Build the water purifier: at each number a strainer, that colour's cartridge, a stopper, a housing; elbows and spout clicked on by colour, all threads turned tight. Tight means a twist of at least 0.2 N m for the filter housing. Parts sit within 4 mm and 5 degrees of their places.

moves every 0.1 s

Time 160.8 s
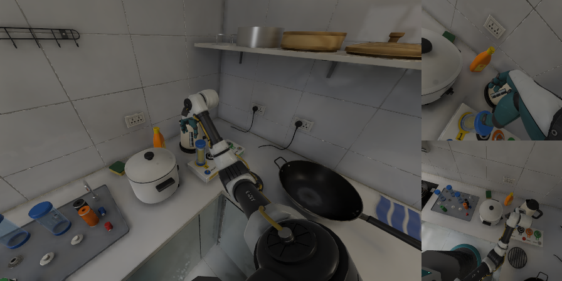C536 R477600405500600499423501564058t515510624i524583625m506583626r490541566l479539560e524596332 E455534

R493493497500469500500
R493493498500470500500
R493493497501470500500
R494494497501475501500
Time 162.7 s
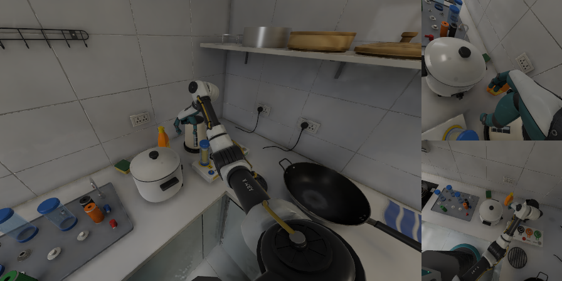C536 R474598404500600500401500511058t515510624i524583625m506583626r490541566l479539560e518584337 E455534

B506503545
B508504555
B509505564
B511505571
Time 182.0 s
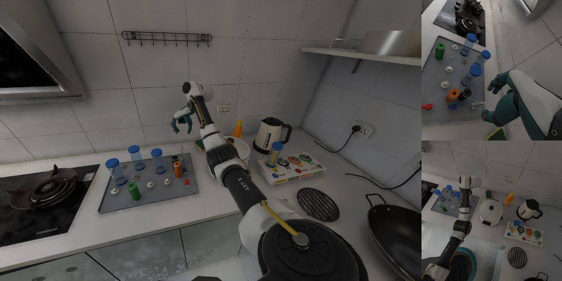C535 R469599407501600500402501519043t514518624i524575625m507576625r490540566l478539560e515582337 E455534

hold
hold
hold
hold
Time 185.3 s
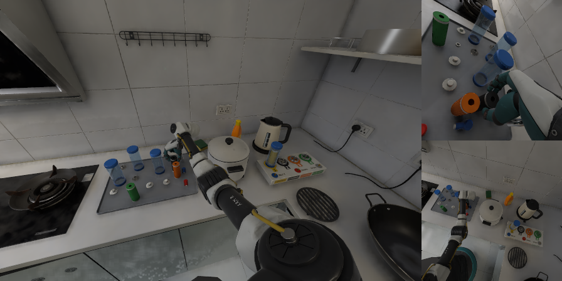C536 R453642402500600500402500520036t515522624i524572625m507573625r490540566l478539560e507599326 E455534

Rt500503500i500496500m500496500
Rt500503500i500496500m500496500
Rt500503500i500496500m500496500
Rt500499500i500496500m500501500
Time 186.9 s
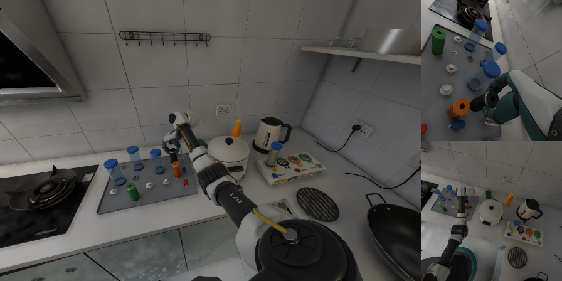C536 R453626402500600500402500520028t515525624i524567625m506568625r490540557l479540552e507596328 E455534

R501440498t502525492r500501499l500501499
R501439498l500501499
R500438498m500487495r500501499
R500438498
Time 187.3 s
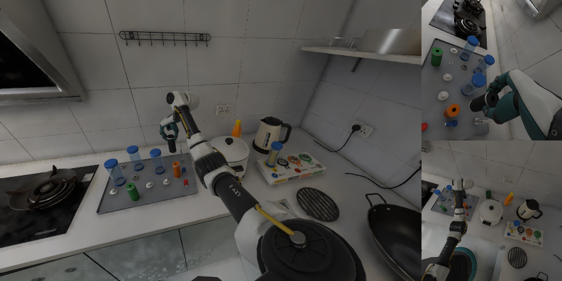C536 R453603402500600500402500520027t515526624i524567625m506569625r490541557l478541551e504588331 E455534

R500439498
R500440498r499502499l500501499
R500446498
R500455498
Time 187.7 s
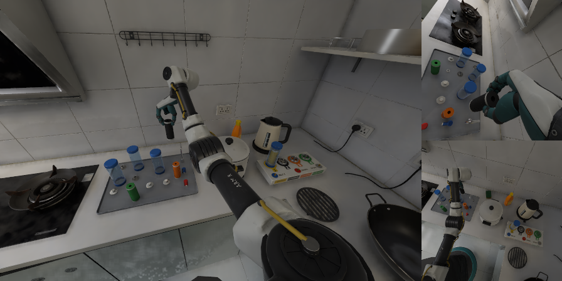C536 R453582402500600500402500520027t515526624i524567625m506569625r490543556l478542551e500574334 E455534

R500472498
hold
R500497498
hold
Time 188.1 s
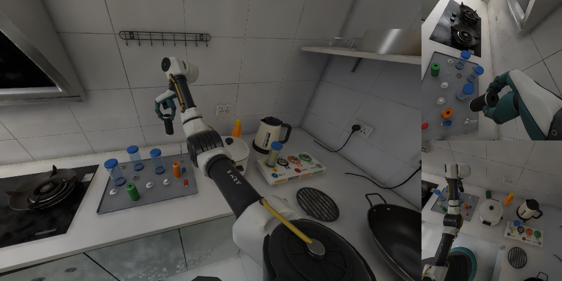C536 R453578402500600500402500520027t515526624i524567625m506569625r490543556l478542551e498568335 E455534

hold
B500498497
B498493488
R501498498500501501500 B495485476
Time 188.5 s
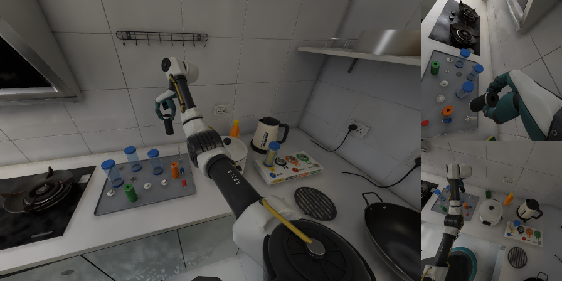C535 R454578402501600500402501520027t515526624i524567625m506569625r490543556l478542551e498569335 E455534

B493476463
R506498500 B491469452
B488463442
B486459436
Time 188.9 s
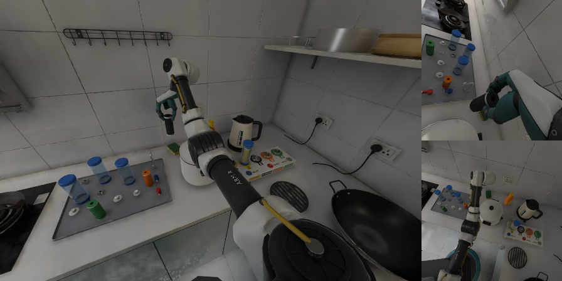C536 R454578402500600500402500520027t515526624i524567625m506569625r490543556l478542551e495569333 E455534

B485457431
B485456429
B485457430
B486459434
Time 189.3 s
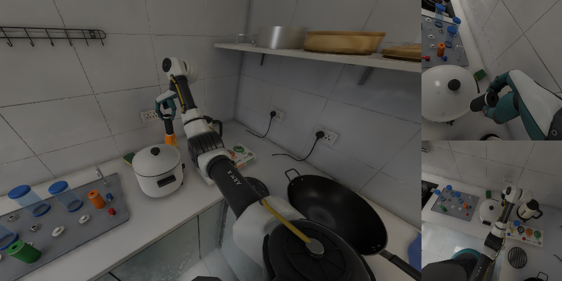C536 R453578401500600500402500520027t515526624i524567625m506569625r490543556l478542551e494569333 E455534

B488463441
B490468449
B492474459
B494482471
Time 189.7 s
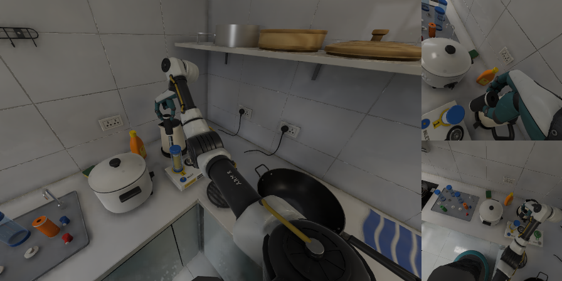C536 R453578401499600500402499520027t515526624i524567625m506569625r490543556l478542551e495569333 E455534

B497490484
hold
hold
hold
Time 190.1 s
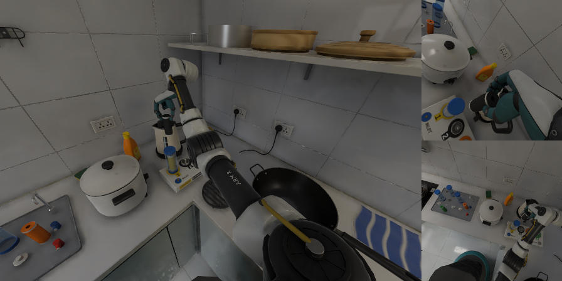C536 R452578401500600500402500520027t515526624i524567625m506569625r490543556l478542551e498569335 E455534

hold
R505498500500500500500
hold
hold
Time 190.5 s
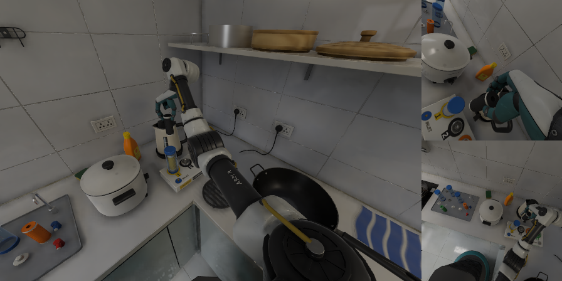C536 R454578402500600500402500520027t515526624i524567625m506569625r490543556l478542551e499569335 E455534

hold
hold
hold
hold
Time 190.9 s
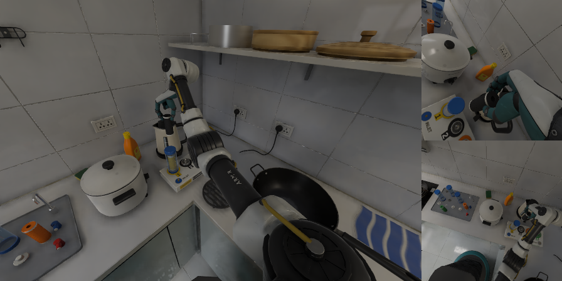C536 R453578402500600500402500520027t515526624i524567625m506569625r490543556l478542551e499569335 E455534

R508509500500502500500
R515521503500505500500
R524536506500508500500
R528543508500509500500
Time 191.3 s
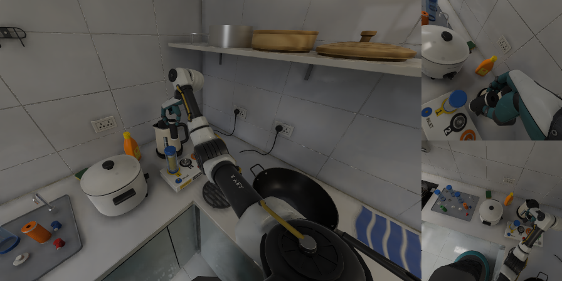C536 R460587404500600500404500527027t515526624i524567625m506569625r490543556l478542551e504576335 E455534

R528550507500509500500
R523553506500508500500
R515555503500505500500
R508554501
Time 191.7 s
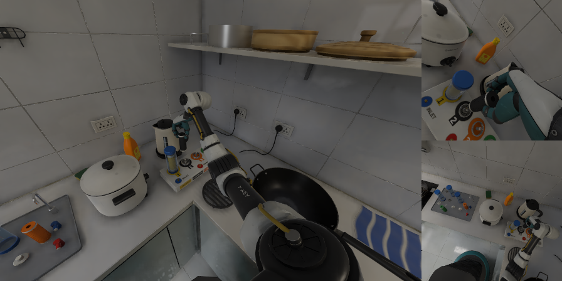C536 R467608406500600499407500536027t515526624i524567625m506569625r490543556l478542551e515591333 E455534

R503546499
R501535498
R501519498
hold
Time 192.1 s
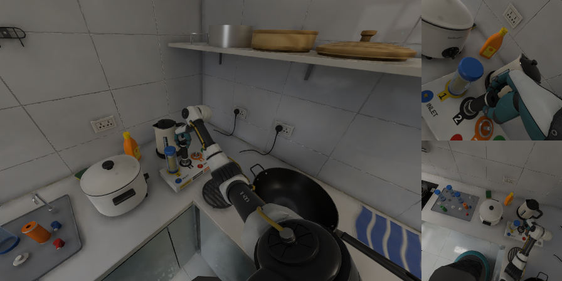C536 R468621406500600499407500536027t515526624i524567625m506569625r490543556l478542551e518598330 E455534

R500498499501501500500
hold
hold
hold
R501502497502500500500
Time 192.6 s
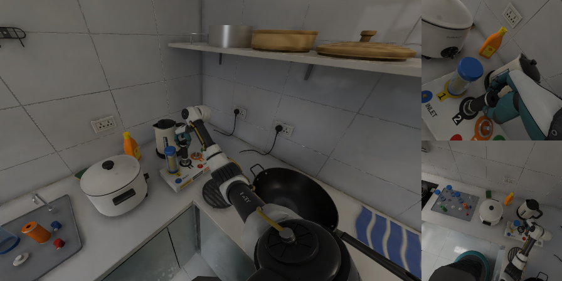C536 R468621407500600500407500537027t515526624i524567625m506569625r490543556l478542551e518598330 E455534

R501505496503500501500
R501508496
R501508497
R500510498
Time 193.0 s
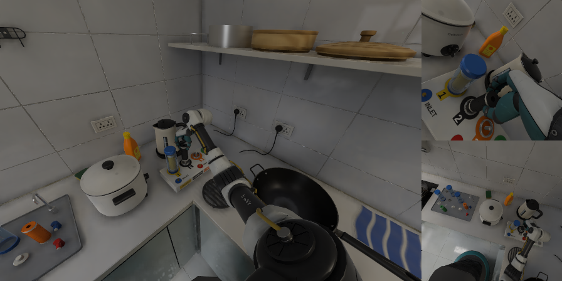C536 R468624406499600503407498537027t515526624i524567625m506569625r490543556l478542551e520601328 E455534

R500510498
R499506498
hold
R500499498
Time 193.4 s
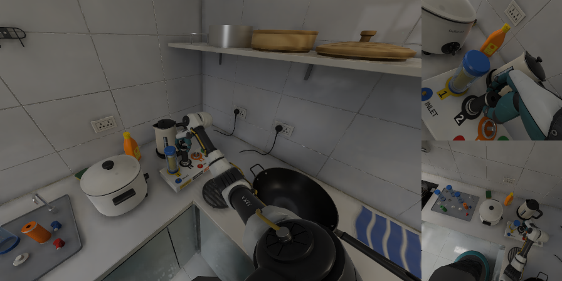C536 R468627406499600503407498537027t515526624i524567625m506569625r490543556l478542551e520602328 E455534

hold
hold
Rt501512497i499494498m500493498
R500498499t500499500i500499500m500499500
R500497498t500498500i500502500m500502500
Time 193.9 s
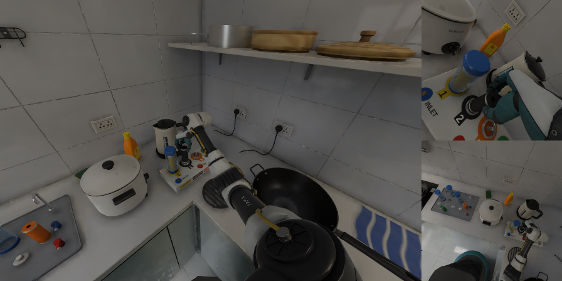C536 R468627406499600502407498537029t515524624i524567625m506569625r490543556l478542551e520602328 E455534

R500495498t500497500i500505500m500505500
R500487498t500497500i500505500
R501476499
R500463499r500498504l501498503
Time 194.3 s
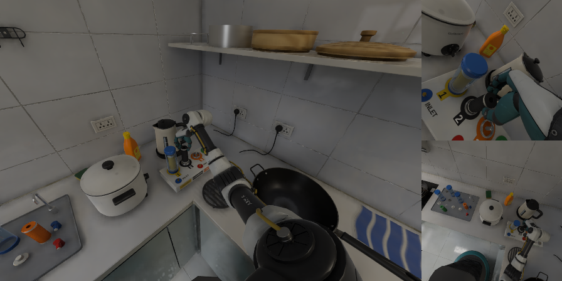C536 R468623406499600502407498537037t515521624i524572625m506573625r490543556l478542551e520601328 E455534

R500455498i500501500l500499503
R500450498r500498507l501498506
R500450498r500500504l500499504
R500456498r500500503
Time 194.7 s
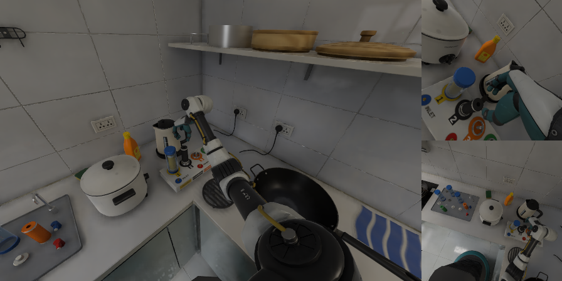C536 R468606406499600503407498537038t515520624i524573625m506574625r490541562l478540556e518594332 E455534

R500465498r500500502l500500502
R500479498r500500502
R500489499r500500502l501500502
Rr500500502
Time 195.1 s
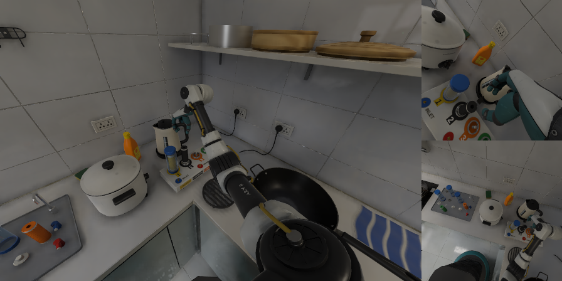C536 R468597406499600502407498537038t515520624i524573625m506574625r490541564l478540558e515589334 E455534

hold
Rr500499501l500500501
Rr500499501 B500501503
B500505510
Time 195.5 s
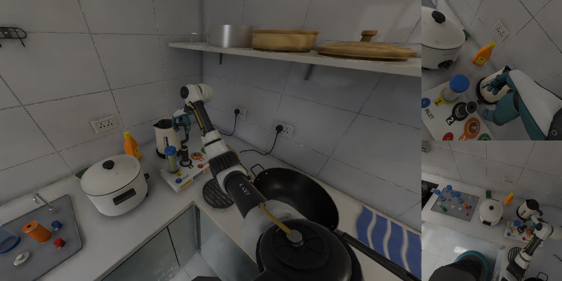C536 R468597406499600502407498537038t515520624i524573625m506574625r490540566l478539559e515589334 E455534

B500511522
B500517534
B500522545
B500527555
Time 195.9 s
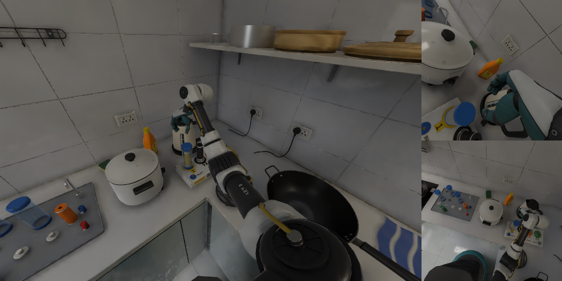C536 R467597406499600502407498537038t515520624i524573625m506574625r490540566l478540559e518589334 E455534

B500531564
R501498498 B499534570
B498536575
B498538579
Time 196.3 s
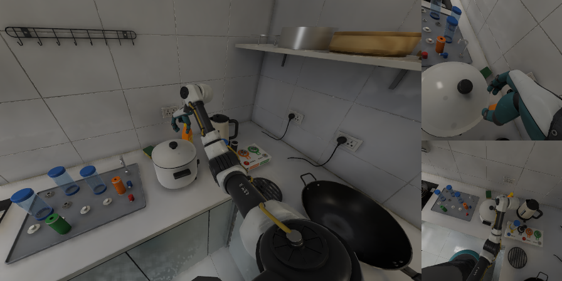C536 R468597406499600502407498536038t515520624i524573625m506574625r490540566l478540559e520589334 E455534

B498539581
B499540582
B499539580
B499536575
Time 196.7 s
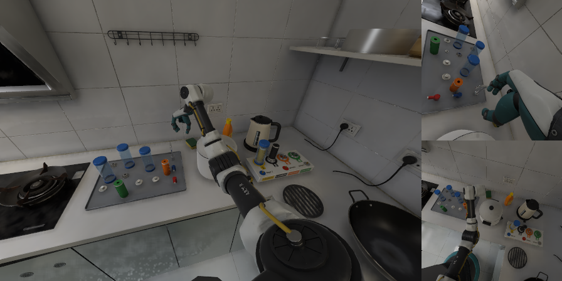C536 R468597406499600502407498536038t515520624i524573625m506574625r490540566l478540559e521589335 E455534

B498534570
B499530563
B499526554
B500522545
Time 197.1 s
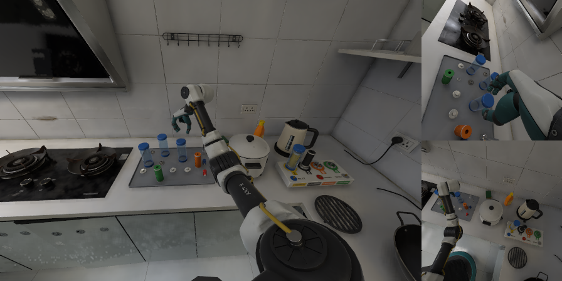C536 R469597406499600502407498537038t515520624i524573625m506574625r490540566l478540560e519589335 E455534

B500517535
B500511523
B500505510
hold
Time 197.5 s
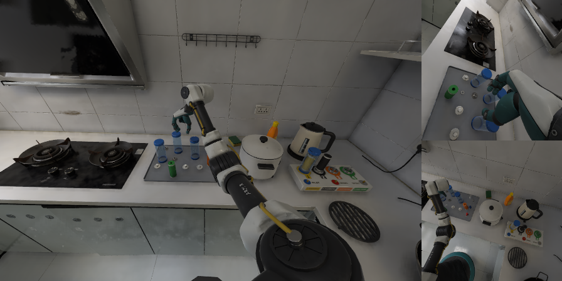C535 R469597407499600502407498537038t515520624i524573625m506574625r490540566l478540560e517589335 E455534

hold
hold
hold
hold
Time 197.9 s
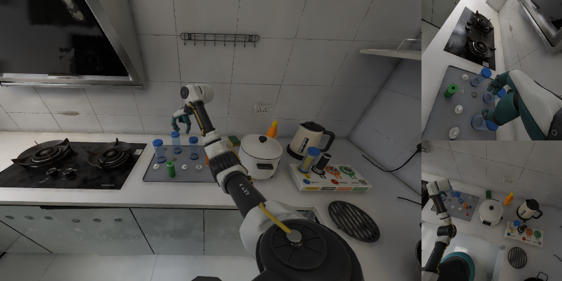C536 R468597406499600502407498537038t515520624i524573625m506574625r490540566l478540560e515589334 E455534

hold
hold
hold
R500510499t500503500i500497500m500496500
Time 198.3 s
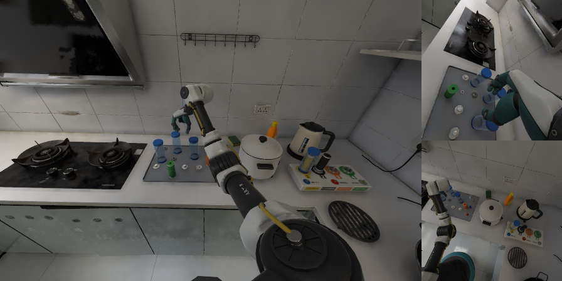C536 R468597406499600502407498537038t515520624i524573625m506574625r490540566l478540560e515589334 E455534

R499524498500501500500t500505500i500495500m500495500
R498540498499502500500m500495500
R498549499499503500500t500504500i500495500m500495500
R498555499t500504500i500496500m500496500
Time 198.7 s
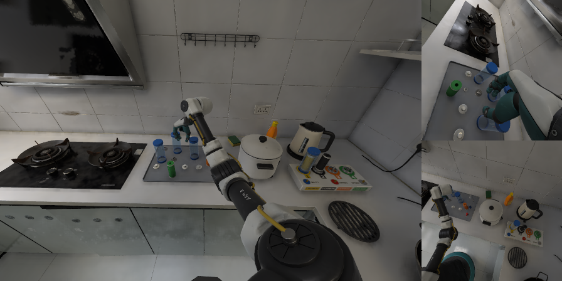C536 R467613406499600501408499539027t515525624i524567625m506567625r490540566l478540560e518595331 E455534

R498556499500503499500t500502500i500499500m500499500
R498556499t501510498i499495499m500495498r500500498l501500499
R498555499500503500500t500503499i499498499m500498499r500500499l501500500
R499555499500503500500t501510497i499494498m500494498r500501498l501500498
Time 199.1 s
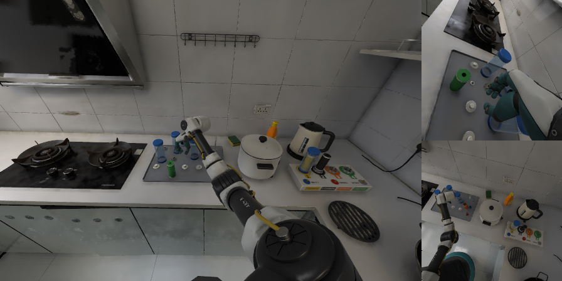C536 R467635406500600501409499542017t516532623i523563624m506563624r490540565l479540559e519603326 E455534

R499552499499503500500t499496501i500502501m500502501r500500501l500500501
R499544499
R498532499500501500500t499494502
R499517499
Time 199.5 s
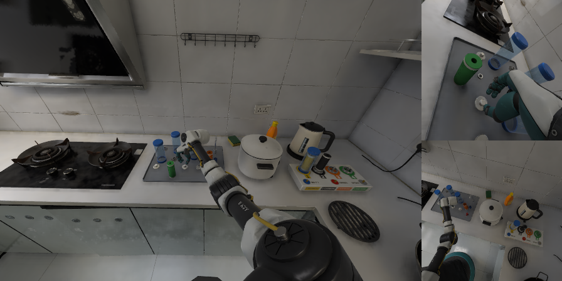C536 R466652407500600500410500544022t515529624i523565626m506565625r490540566l479539560e517607324 E455534

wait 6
R500497499
hold
hold
hold
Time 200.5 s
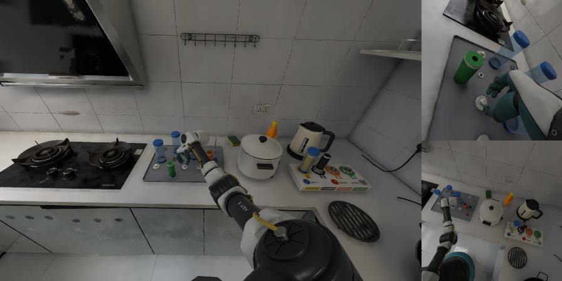C536 R466652407500600500410500544022t515528624i523565626m506565625r490540566l479539560e517607324 E455534

R500503498
R500508497
R500513496
R500513497
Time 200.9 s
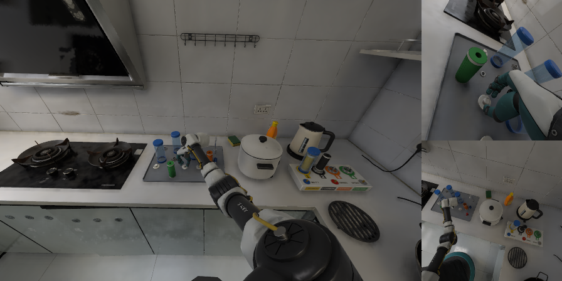C536 R466656406500600500410500544022t515528624i523565626m506565625r490540566l479539560e517607323 E455534

R500509498
hold
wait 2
Rt500506500i500494500m500495500
hold
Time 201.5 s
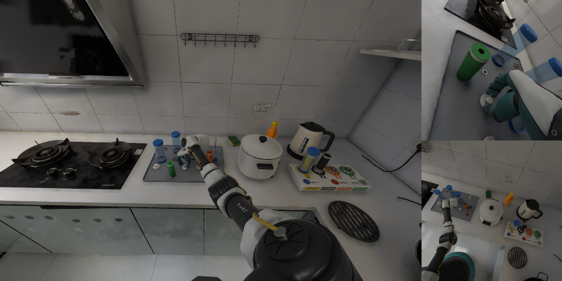C536 R466658406500600500410500544021t515529624i523565626m506565625r490540566l479539560e516607323 E455534

Ri500494500
Rt500505500i500494500m500495500
Rt500499500i500494500m500495500
Rt500499500m500495500
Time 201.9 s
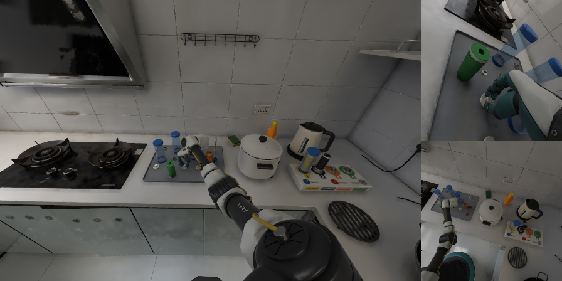C536 R466658406500600500410500544011t515533625i524558626m506559626r490540566l479539560e516607323 E455534

Rt501506498i500497499m500499499
Rt502515496i499497498m500498498r500500498l500500498
Rt502521493i499494497m499496497r500500497
Ri498492497m499494497l501500497
